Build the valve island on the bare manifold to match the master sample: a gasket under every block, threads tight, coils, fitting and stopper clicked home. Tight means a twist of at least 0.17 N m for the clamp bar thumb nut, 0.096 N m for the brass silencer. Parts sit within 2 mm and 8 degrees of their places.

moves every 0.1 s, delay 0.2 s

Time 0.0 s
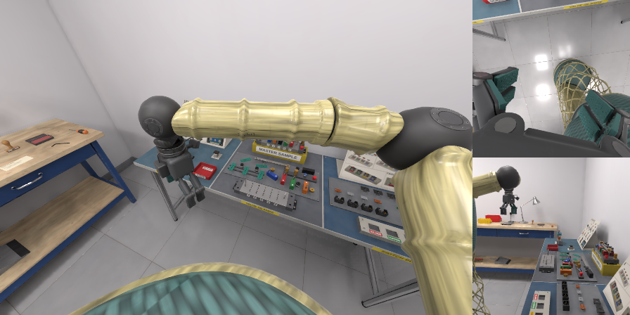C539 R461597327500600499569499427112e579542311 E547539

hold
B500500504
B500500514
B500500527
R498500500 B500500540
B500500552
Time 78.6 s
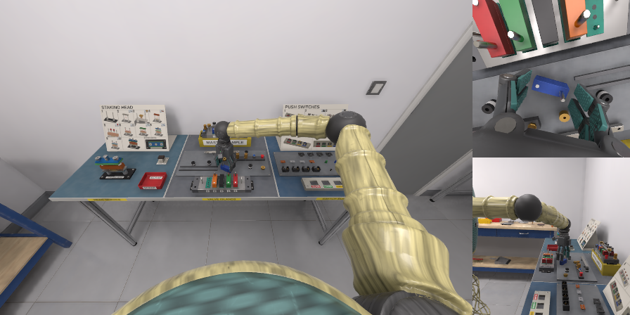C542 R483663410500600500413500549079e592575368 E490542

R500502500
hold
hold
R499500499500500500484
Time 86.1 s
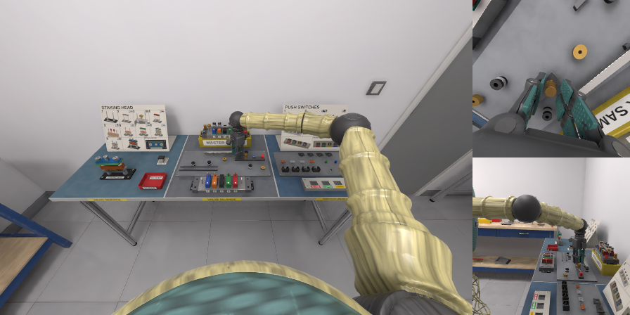C542 R500663435500600500449500586030e596576367 E490542

hold
R499500500500500500480
hold
hold
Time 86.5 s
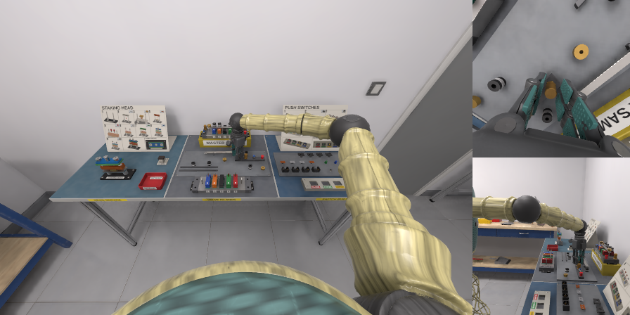C542 R500664435500600500449500586030e596577367 E490542

hold
hold
R500499500500500500493
hold
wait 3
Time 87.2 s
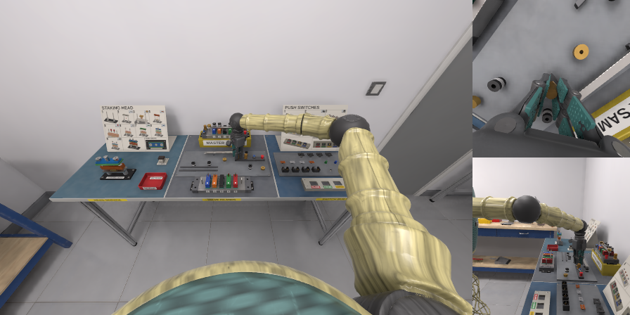C542 R500664435500600500449500586016e596577367 E490542

R500499499
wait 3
R500487500
R497476498500497500500
R484476487500482499500e496491501
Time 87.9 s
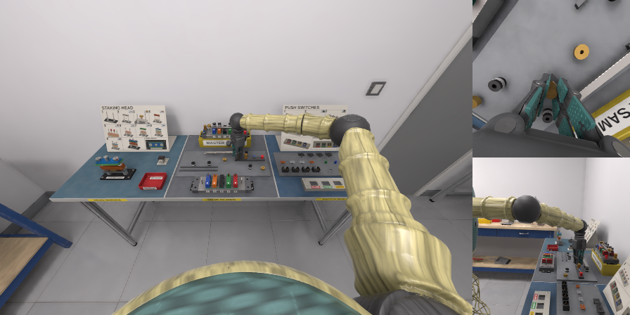C542 R500664434500600500449500586016e596577367 E490542

R470485476500466499500e490495503
R461493470500457499500e484496505
R458497467500453499500e481500506
R458499466500451500500e480501506
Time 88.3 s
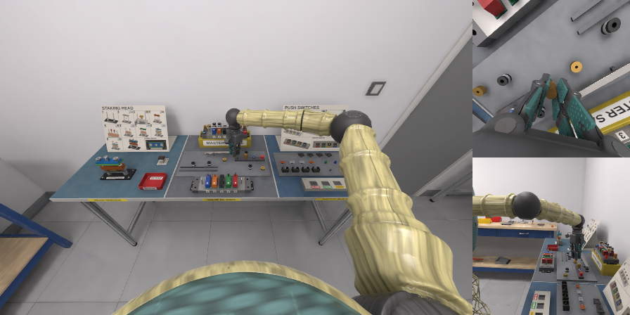C542 R494656430500600500429500570016e594573368 E490542

R458500465499450500500e478500506
R458500466499451500500e476500506
R457500466500451500500e474501506
R458500466500451499500e472502506
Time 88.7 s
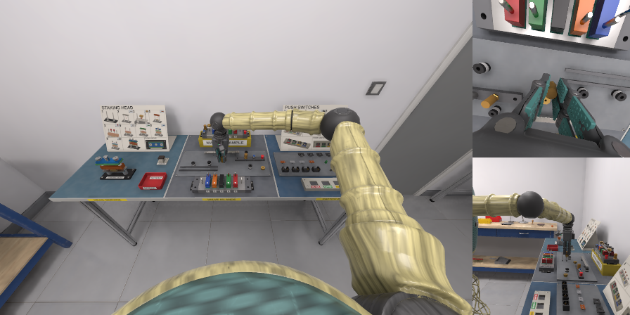C542 R476654415500600500400500505016e585572370 E490542

R459500467500452499500e469503506
R459501467499453500500e469502505
R462503469499457500500e470503504
R472506477500467500500e476506503
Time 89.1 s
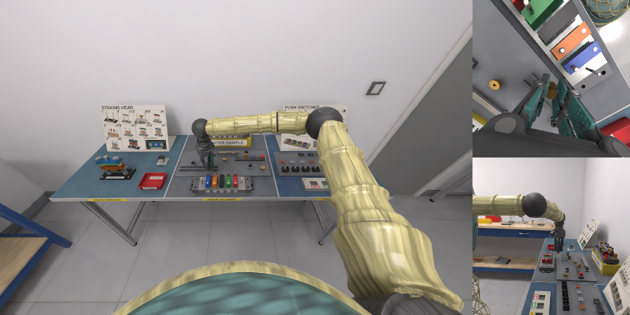C542 R458655401501600501423501437016e573573373 E490542

R482509485500478500500e485507501
R492507493500489501500
R498502498
hold
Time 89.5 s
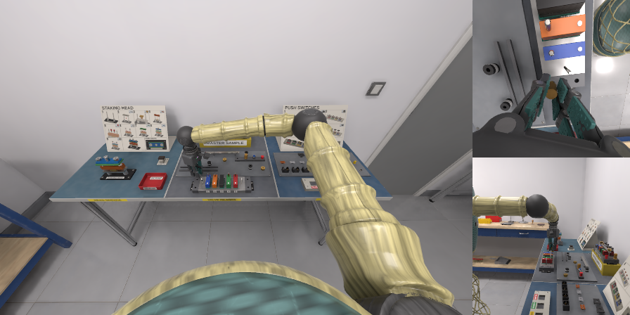C542 R447657391501600500460501408016e562575374 E490542

hold
hold
hold
hold
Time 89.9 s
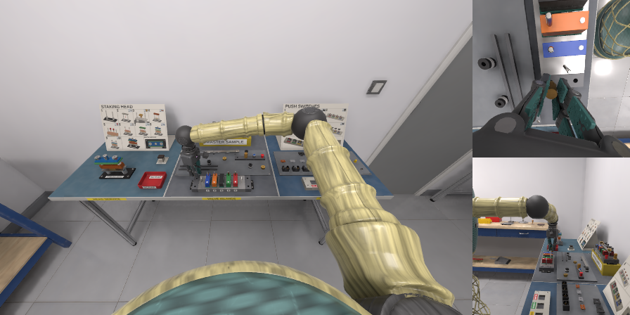C542 R445656390500600500466500406016e562574374 E490542

R500500500
hold
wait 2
R500501499
R500503499
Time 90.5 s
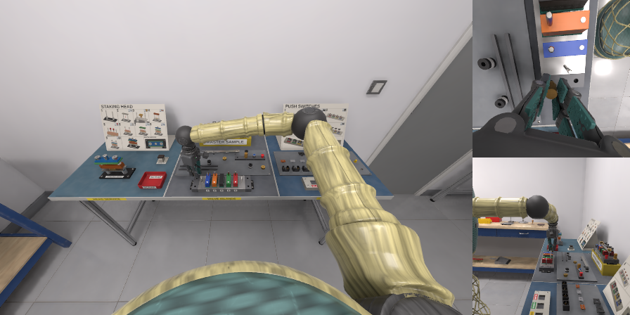C542 R445656390500600500465500406016e562574374 E490542

R500505500
R500505500
R500505500
R500505500
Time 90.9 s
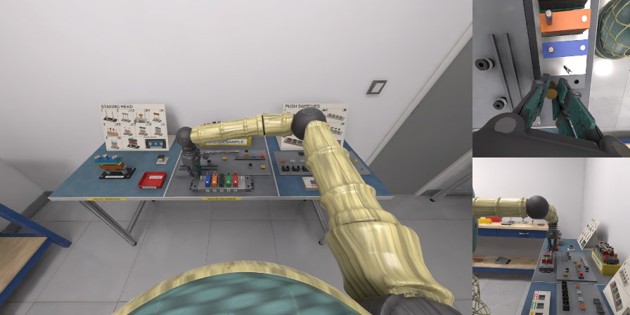C542 R445657390500600500465500406016e562574374 E490542

R500504500
hold
hold
R500502499500521500500e500501500
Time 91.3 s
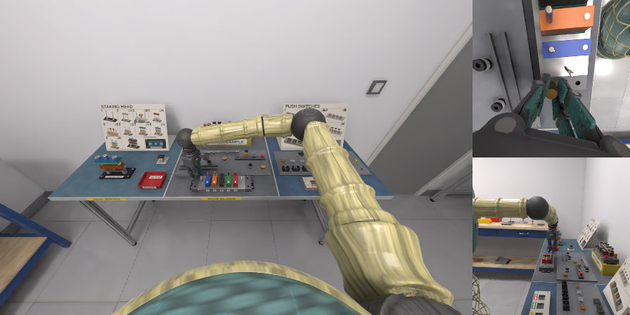C542 R445659390500600500465500406016e562575374 E490542

R500502499500542500500e500501500
R500502499500551500500e500501500
R500502499500551500500e500501500
R500502499500551500500e500501500
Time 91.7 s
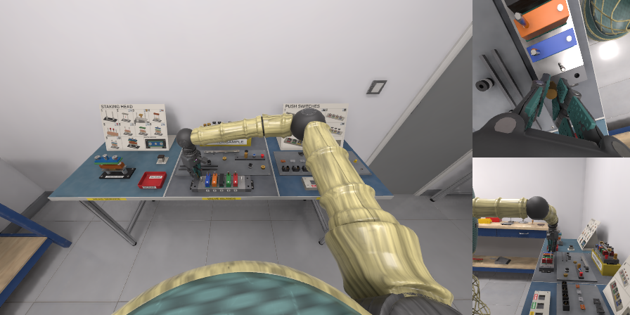C542 R445659390500600500432500427016e562575374 E490542

R500502499500551501500
R500502499500552501500e500500500
R501502499500552501500e501502500
R501502499500551501500e501501500
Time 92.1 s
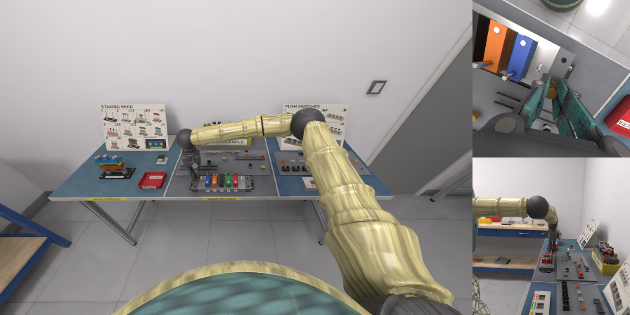C542 R445660390500600500400500494016e561575374 E490542

R501502499500552501500e501501500
R501502499500552501500
R501502499499551501500e500499500
R501502499499551500500e500501500
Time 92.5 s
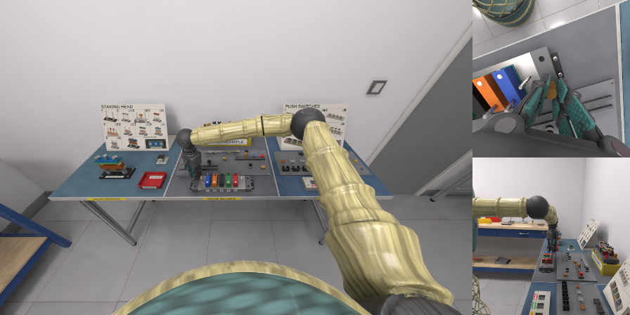C542 R445659390500600501424500565016e561574374 E490542

R501502499500552500500e500501500
R501502499500552500500e500500500
R501502499500551501500e500499500
R501502499500551501500e500499500
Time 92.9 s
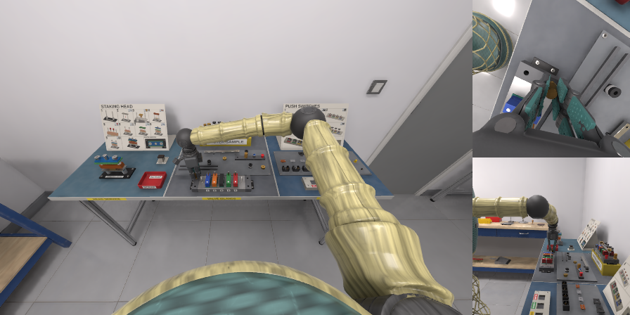C542 R445659390500600500480500598016e561573374 E490542

R501502499500552501500e500500500
R501502499499552500500e500500500
R501502499499552500500e500500500
R501502499500551501500e500499500
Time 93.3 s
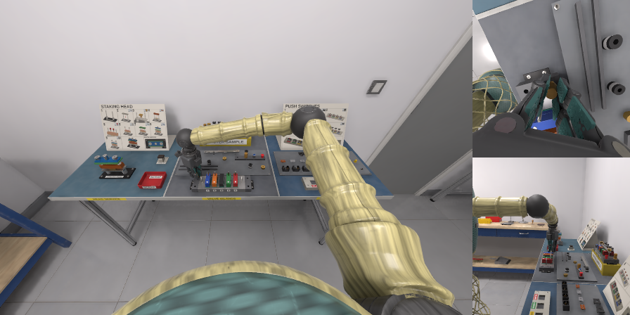C542 R445659390500600501561500579016e561573374 E490542

R501502499500552501500e500499500
R500502499500551501500e500500500
R500501499499552500500e499499500
R500501499499551501500e500499500
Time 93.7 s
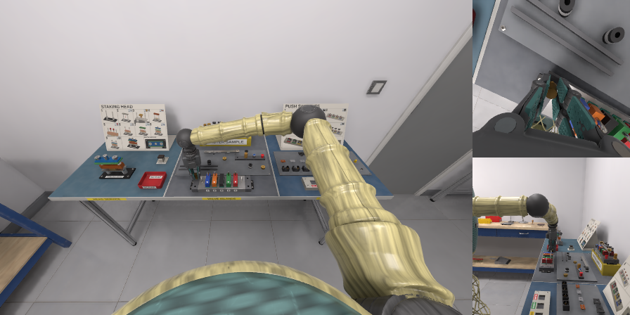C542 R445660390500600501599500515016e561572374 E490542

R500501499500552501500e501500500
R501501499500552501500
R501501499500552501500e499498500
R500501499500551501500e500500500
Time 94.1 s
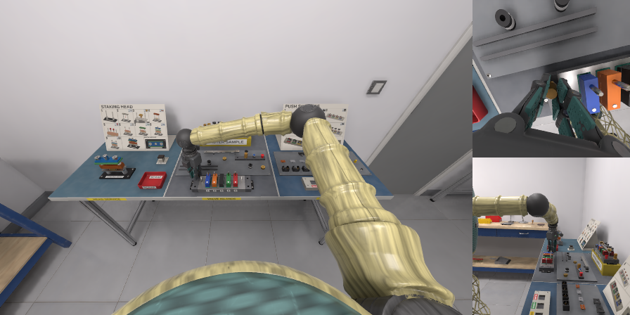C542 R445660390500600500582500442016e560571374 E490542

R500502499500547501510
R500502499500528500509
R500501499500510500500e501501500
R500499500
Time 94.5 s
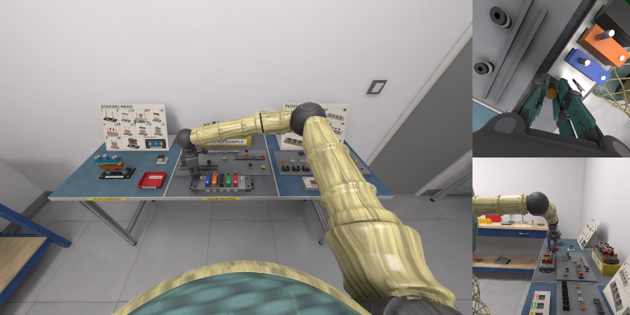C542 R445660390500600500526500403025e560570374 E490542

R501499500500495500500
R500500500500477500500e501501500
R499500500500459500500e503504500
R500500500500450500500e503503500
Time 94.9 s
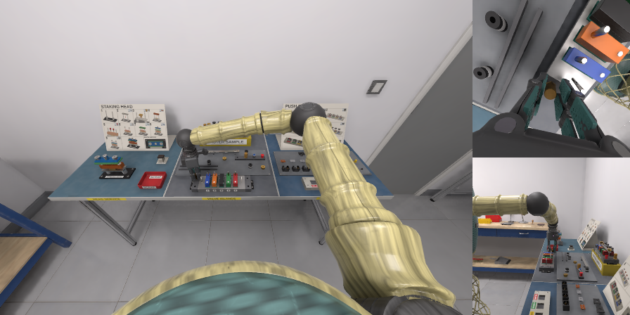C542 R445660390500600500529500404025e560570374 E490542

R501500500500449499500e502503500
R500500500500449499500e501502500
R499500500500449499500e501502500
R499499500500449500500e501502500
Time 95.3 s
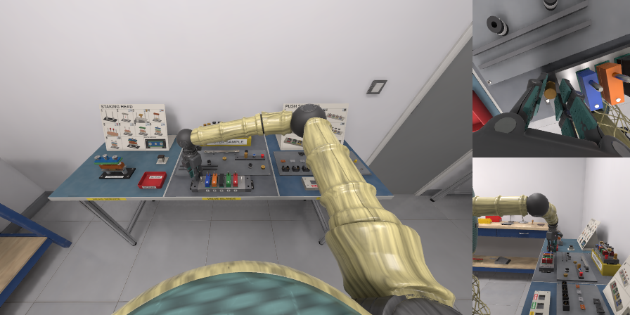C542 R446660390500600500586500449025e561571374 E490542

R500500500500449500500e502503500
R500500500500449499500e501502500
R500500500501449499500e501502500
R499500499500449499500e500502500
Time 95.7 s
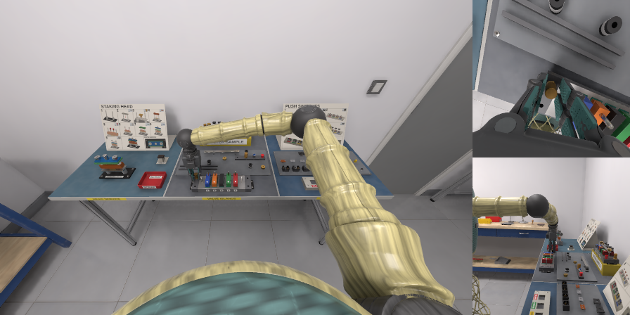C542 R446660390500600500597500523025e561572374 E490542

R500500499500449499500e501502500
R500500500500449500500e501501500
R500500500500448500500e501501500
R500500500500449499500e501502500
